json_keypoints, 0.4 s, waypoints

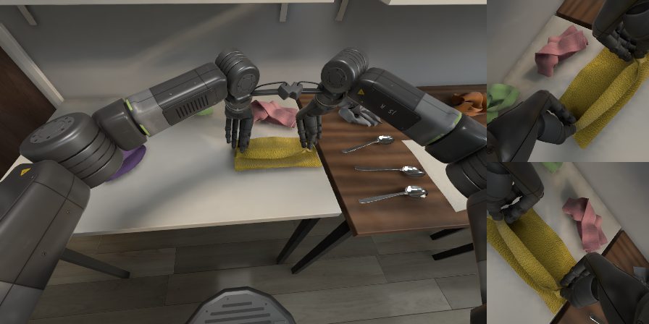R 543 -234 48, -43 -10 -90, 88 20 -44, 0, tips 14 35 125, 21 50 126, 2 47 125, -13 47 121, -27 49 109. L 544 -47 49, -42 10 -90, -88 21 43, 0, tips 15 -36 125, 22 -50 126, 5 -51 125, -12 -47 122, -28 -49 110. Base. Head -5 42. Camera 165 -9 467, 61 -6 -79, -9 -100 1
{"right": {"points": [594.3, -222.1, 155.7, 534.2, -236.1, 52.3, 551.7, -232.1, 43.5], "thumb": [13.8, 34.6, 124.8], "index": [21.4, 50.4, 125.7], "middle": [2.4, 47.1, 124.8], "ring": [-12.6, 47.2, 121.3], "little": [-27.2, 48.6, 109.5]}, "left": {"points": [594.9, -59.7, 157.1, 535.5, -45.2, 53.4, 553.0, -49.4, 44.7], "thumb": [14.9, -35.9, 125.1], "index": [22.2, -50.3, 125.7], "middle": [4.8, -51.0, 125.3], "ring": [-12.4, -47.3, 122.1], "little": [-28.0, -48.7, 109.6]}, "base": [0.0, 0.0, 0.000], "head": [-0.087, 0.732]}

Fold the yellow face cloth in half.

{"right": {"points": [611.8, -220.4, 133.9, 544.9, -236.4, 35.1, 561.8, -232.6, 25.1], "thumb": [18.8, 67.6, 109.8], "index": [18.9, 31.3, 116.9], "middle": [4.4, 40.1, 121.0], "little": [-27.1, 48.6, 109.5]}, "left": {"points": [612.6, -61.3, 134.2, 546.0, -45.3, 35.2, 562.9, -49.3, 25.2], "thumb": [18.4, -69.5, 109.4], "index": [18.8, -32.2, 117.2], "middle": [4.8, -42.3, 120.3], "ring": [-12.4, -47.2, 122.1], "little": [-28.0, -48.7, 109.5]}, "base": [0.0, 0.2, 0.000]}
